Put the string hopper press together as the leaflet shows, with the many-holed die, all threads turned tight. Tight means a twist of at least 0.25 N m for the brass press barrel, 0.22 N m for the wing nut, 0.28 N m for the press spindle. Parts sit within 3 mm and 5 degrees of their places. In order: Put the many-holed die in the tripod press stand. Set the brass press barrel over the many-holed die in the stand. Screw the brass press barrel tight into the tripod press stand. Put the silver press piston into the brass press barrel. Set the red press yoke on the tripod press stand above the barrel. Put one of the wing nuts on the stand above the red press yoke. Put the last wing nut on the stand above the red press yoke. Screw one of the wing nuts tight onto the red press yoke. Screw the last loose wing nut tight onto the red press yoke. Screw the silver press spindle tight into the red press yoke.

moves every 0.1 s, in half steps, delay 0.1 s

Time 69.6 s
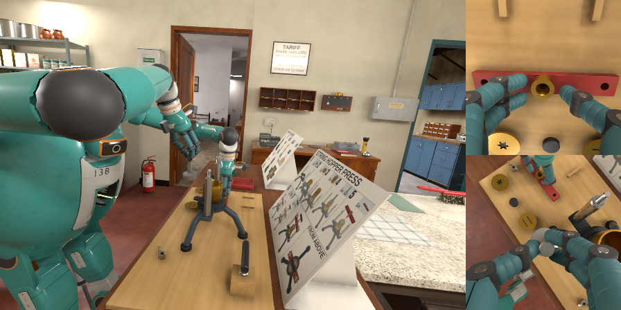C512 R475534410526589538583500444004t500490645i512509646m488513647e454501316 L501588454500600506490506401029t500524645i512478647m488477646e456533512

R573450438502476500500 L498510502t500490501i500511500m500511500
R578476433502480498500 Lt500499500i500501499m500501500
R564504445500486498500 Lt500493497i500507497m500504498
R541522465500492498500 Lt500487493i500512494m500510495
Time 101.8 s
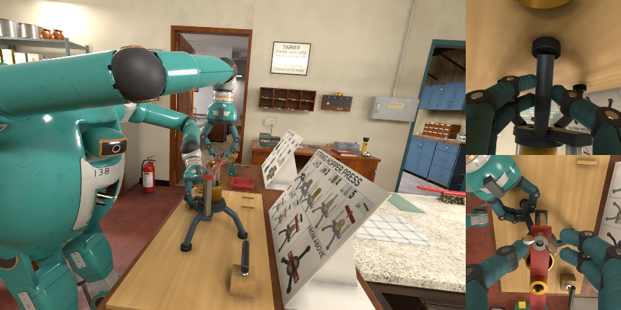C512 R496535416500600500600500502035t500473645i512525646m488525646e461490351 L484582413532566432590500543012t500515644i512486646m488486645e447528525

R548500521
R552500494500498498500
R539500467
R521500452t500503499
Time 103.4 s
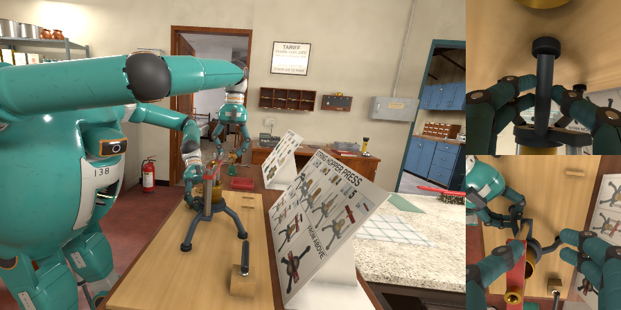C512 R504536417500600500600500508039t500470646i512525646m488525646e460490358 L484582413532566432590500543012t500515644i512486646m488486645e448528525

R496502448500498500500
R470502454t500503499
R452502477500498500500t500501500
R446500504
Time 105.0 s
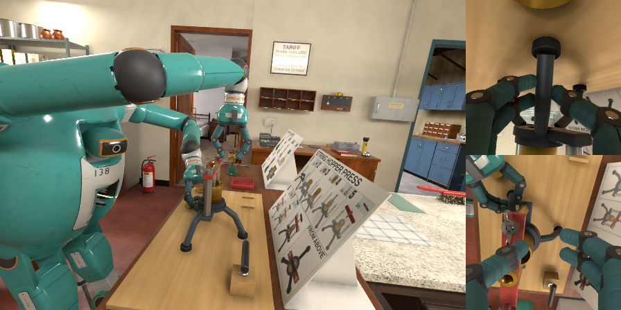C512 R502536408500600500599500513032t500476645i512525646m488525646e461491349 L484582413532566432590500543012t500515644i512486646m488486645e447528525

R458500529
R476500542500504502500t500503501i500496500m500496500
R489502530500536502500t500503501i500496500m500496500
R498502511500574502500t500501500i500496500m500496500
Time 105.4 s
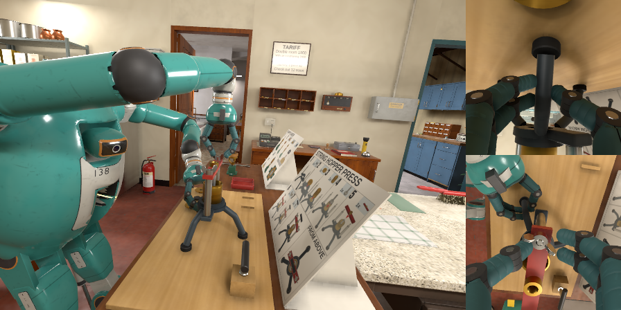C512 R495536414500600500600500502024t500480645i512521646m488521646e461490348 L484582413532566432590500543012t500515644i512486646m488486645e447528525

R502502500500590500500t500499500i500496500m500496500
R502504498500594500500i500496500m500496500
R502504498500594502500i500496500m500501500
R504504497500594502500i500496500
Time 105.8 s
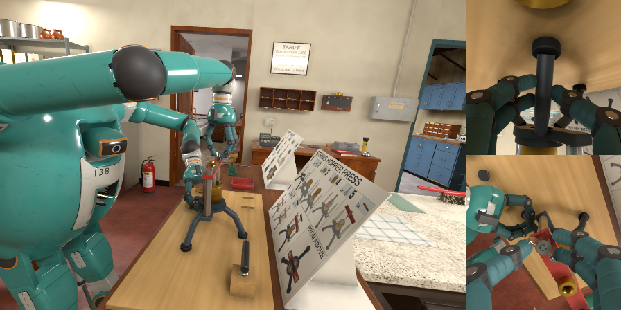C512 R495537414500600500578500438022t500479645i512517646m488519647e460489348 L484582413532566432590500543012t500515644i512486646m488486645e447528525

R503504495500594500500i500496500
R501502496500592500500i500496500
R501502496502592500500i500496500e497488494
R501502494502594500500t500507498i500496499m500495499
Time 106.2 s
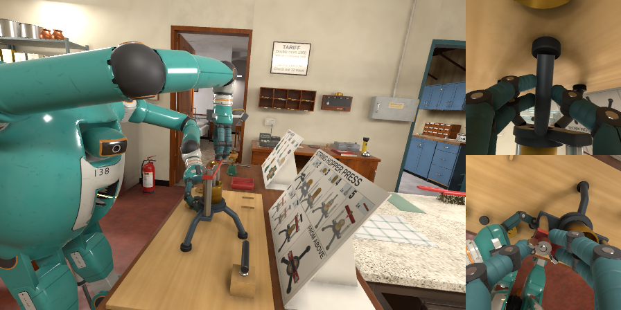C512 R496538413500600500519500402021t500478646i512512646m488521646e460488347 L484582413532566432590500543012t500515644i512486646m488486645e447528525

R499502494500594502500t500513495i500493497m500490497
R499502494500590502500t500510497i500497498m500493498
R499500496500574502500t500509497i500498499m500493498
R499500496500554500500t500510496i500499499m500491497
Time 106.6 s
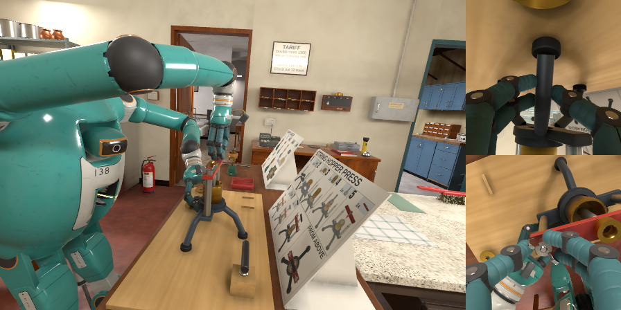C512 R495538413500600500457500410016t500480645i512507644m488520646e460486347 L484582413532566432590500543012t500515644i512486646m488486645e447528525

R499500496500530500500t500512496i500497499m500489497
Rt500514495i500496498m500488496
Rt500516494i500495498m500486495
Rt500517493i500495498m500485495
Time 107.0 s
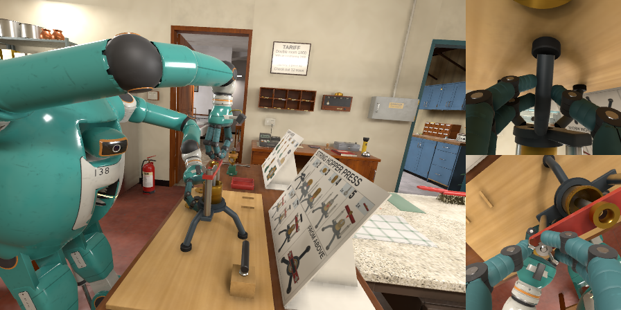C512 R495538413500600501446501416014t500481645i512504643m488520646e459486346 L484582413532566432590500543012t500515644i512486646m488486645e447528525

R499500496500496500500t500513495i500498499m500488496
R500500498500468500500t500504499i500501500m500496499
R502496500498444498500t500498500i500504501m500501500
R502482500498458498500t500496500i500505501m500504500
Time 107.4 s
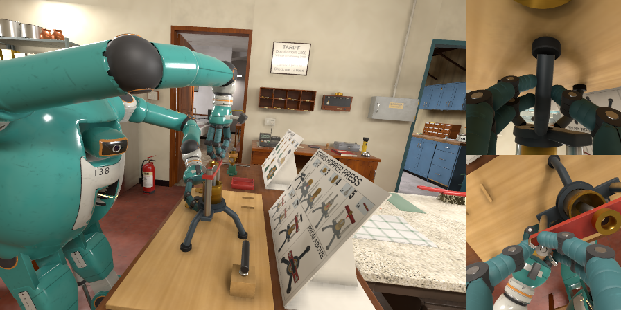C512 R496537412500600500465500406011t500482645i512503642m488517646e460486347 L484582413532566432590500543012t500515644i512486646m488486645e447528525

R501464494t500495500i500506501m500507501
R503444469501494494500t500496500i500509501
R510434438500494488500i500513503m500502501
R516456406499494482500t500499501i500513503
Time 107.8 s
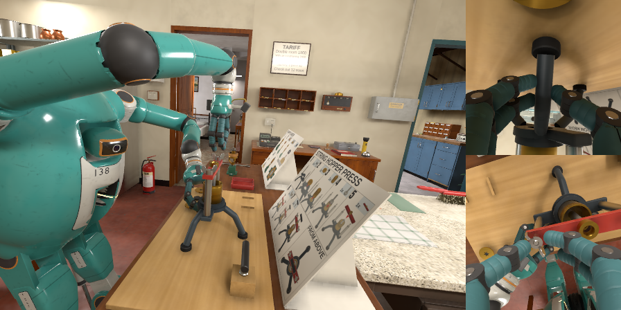C512 R497526405505600500474501403024t500477645i512512644m488524647e457481341 L484582413532566432590500543012t500515644i512486646m488486645e447528525

R517490388499492478500t500496501i500513503m500503500
R518518384498492476500t500488501i500517502m500511500
R518532386496492474500t500480500i500523501m500519500
R519544388496490474500t500474500i500527500m500525500
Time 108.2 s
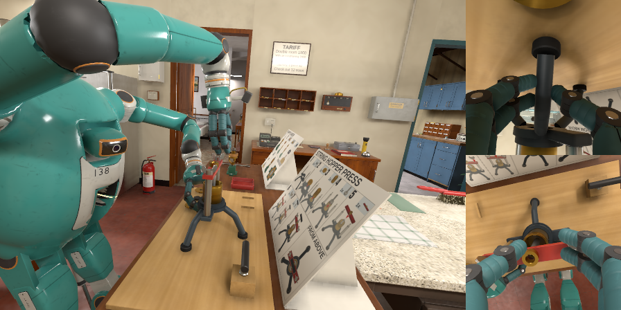C512 R501528380524597499480504402048t500467646i512531647m488532647e450482317 L484582413532566432590500543012t500515644i512486646m488486645e447528525

R517552392496490474500t500476500i500525500m500524500e448524401
R516560396496492474500
R515568402496492476500
R515578413497494478500
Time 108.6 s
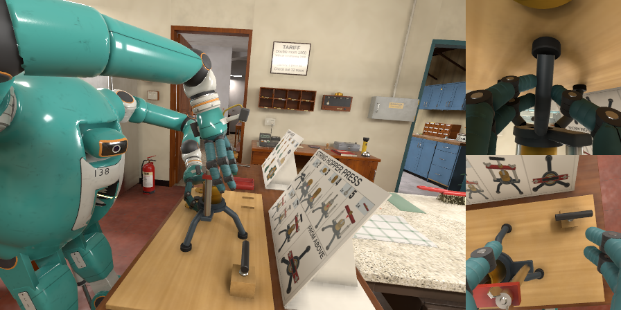C512 R505539360540592498487504401093t500444646i512554647m488554647e441487301 L484582413532566432590500543012t500515644i512486646m488486645e448528525

R513588427497494480500
R507580452496496486500
R502562475496498490500
R501534492
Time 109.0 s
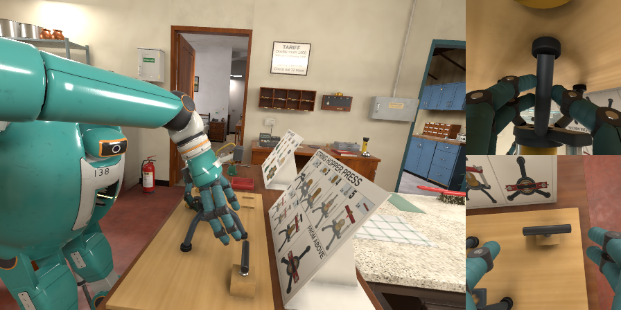C512 R507558346552586497491502400096t500443646i512556647m488556647e431497288 L484582413532566432590500543012t500515644i512486646m488486645e448528525

hold
hold
hold
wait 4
R512510500501500518500
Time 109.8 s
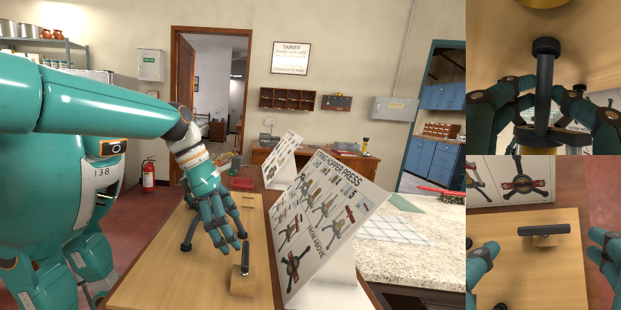C512 R507559346552585497491502400096t500443646i512556647m488556647e431498288 L484582413532566432590500543012t500515644i512486646m488486645e448528525

R526520498502500536500
R532526499502500548500
R532530499502500552500
R528532500501500546500
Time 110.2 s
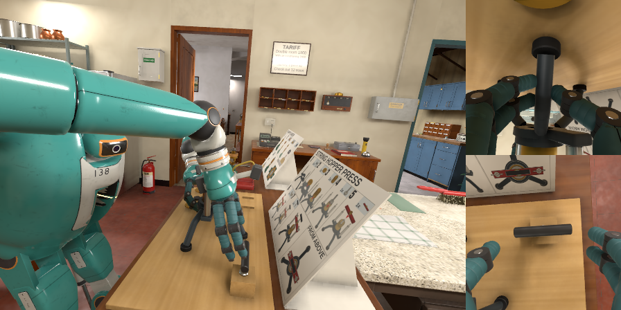C512 R512564345526597499491501400096t500443646i512556647m488556647e442500299 L484582413532566432590500543012t500515644i512486646m488486645e448528525

R524534498502498538500
R516532499502500524500
R508530499500500512500t500506500i500497500m500497500
R502524498t500514500i500489500m500489500
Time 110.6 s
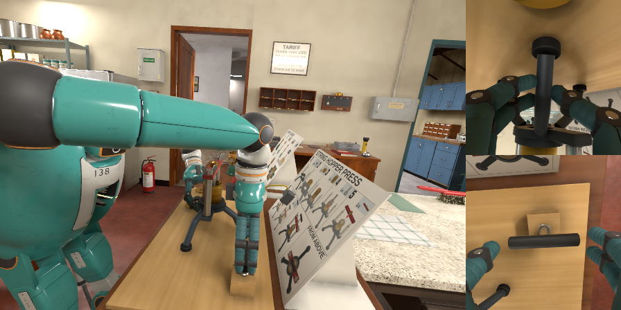C512 R515571346501600501491501400096t500443646i512556647m488556647e450505309 L484582413532566432590500543012t500515644i512486646m488486645e448528525

R500516498
R500508498t500508500i500489500m500489500
Rt500495500i500501500m500499500
Rt500501500i500499500m500496500
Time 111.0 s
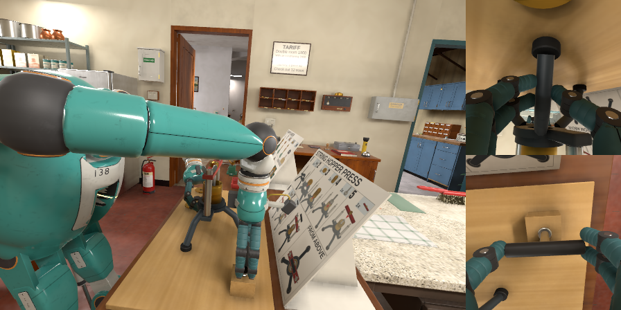C512 R515574346500600501492501400079t500452646i512547647m488549647e450506309 L484582413532566432590500543012t500515644i512486646m488486645e448528525

Rt500507500i500497500m500493500
Rt500510500i500493500m500491500
Rt500513499i500489499m500487499
Rt500513499m500486499
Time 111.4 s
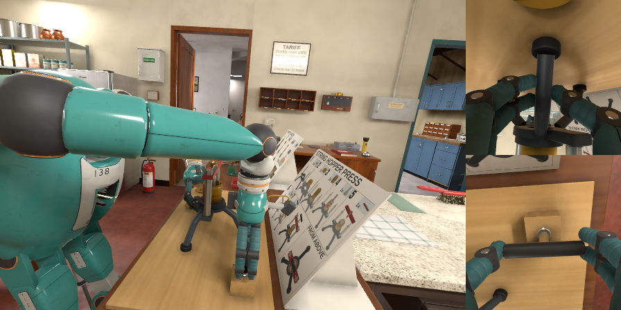C512 R515574345500600500492500400078t500451646i512544647m488548647e450506309 L484582413532566432590500543012t500515644i512486646m488486645e448528525

Rt500514499m500486499
hold
hold
R500490500i500494500
R500478500
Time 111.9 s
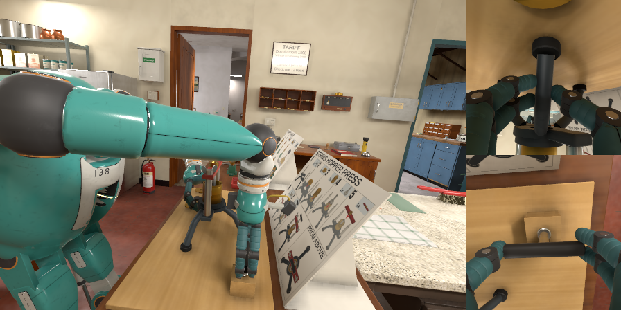C512 R515574345500600501492501400076t500452646i512542647m488547647e450506309 L484582413532566432590500543012t500515644i512486646m488486645e448528525

R500460500
R500442500 Lm500510497
R497412509e499450504
R491388518
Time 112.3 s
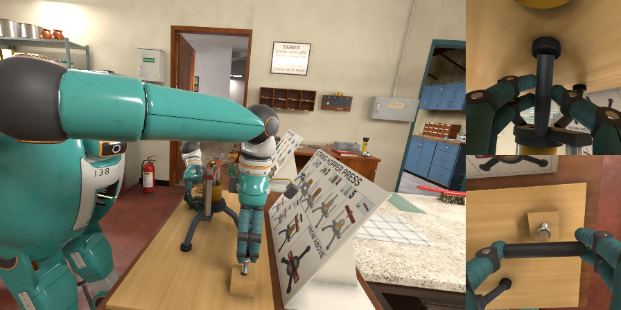C512 R515561346500600501491501400075t500452646i512541647m488547646e450499309 L484582413532566432590500543012t500515644i512486646m488486646e448528525

R485380531
R479384544
R473392559
R468398568
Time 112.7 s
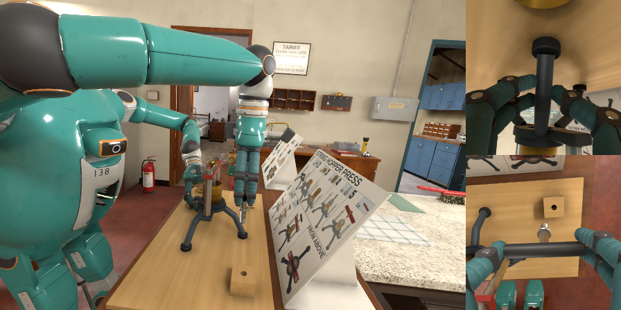C512 R511535355501600501491501400075t500452646i512541647m488547646e449487312 L484582413532566432590500543012t500515644i512486646m488486646e447528525

R465404574500498502500
R462412583
R457422590
R454434596
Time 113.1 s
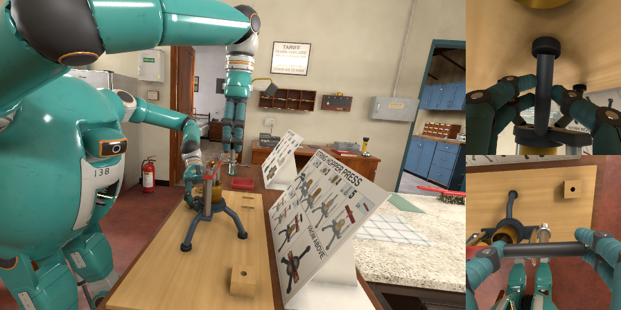C512 R503515374500600501492501400075t500452646i512541647m488547646e451477322 L484582413532566432590500543012t500515644i512486646m488486646e448528525

R451460603
R453486603e507478556
R467520570
R483540535
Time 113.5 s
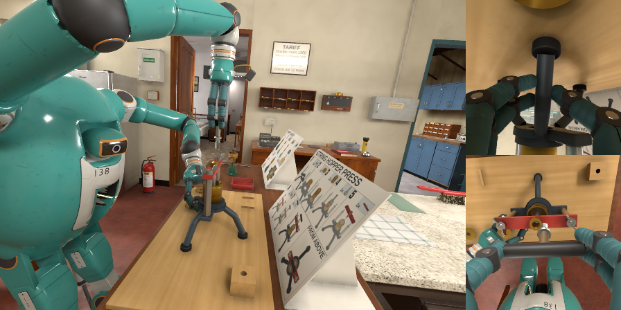C512 R494511393500600500492500400075t500452646i512541647m488547646e452472332 L484582413532566432590500543013t500515644i512486646m488486646e448528525

R496534511
hold
hold
hold
R504504497503498504500
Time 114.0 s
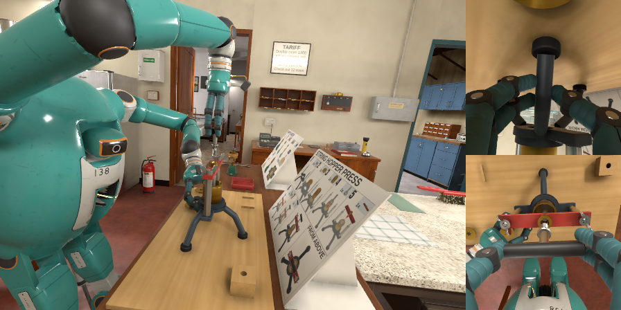C512 R493516395500600501492501400075t500452646i512541647m488547646e454474333 L484582413532566432590500543012t500515644i512486646m488486646e447528525

R507508495503498508500
R506510497501500506500
R502510500
R500510500
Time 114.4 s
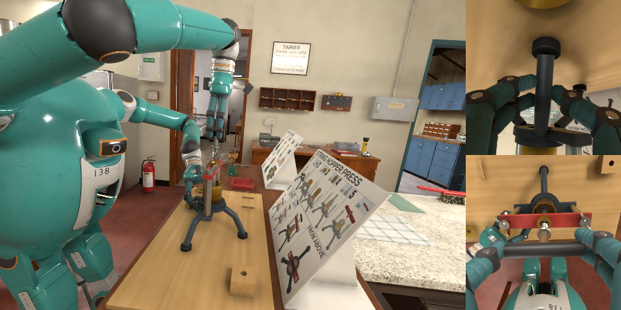C512 R494518395496600502493502400075t500452646i512541647m488547646e454476333 L484582413532566432590500543012t500515644i512486646m488486646e447528525

R500508500
R500510500
R500514500
hold
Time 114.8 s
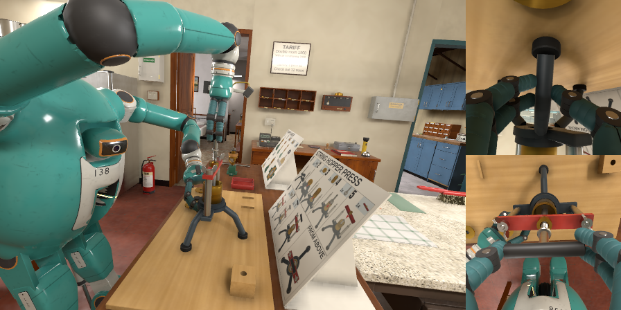C512 R494520395496600502493502400075t500452646i512541647m488547646e455477333 L484582413532566432590500543012t500515644i512486646m488486646e447528525

R500502500
hold
hold
R498508500
R498518500498500498500
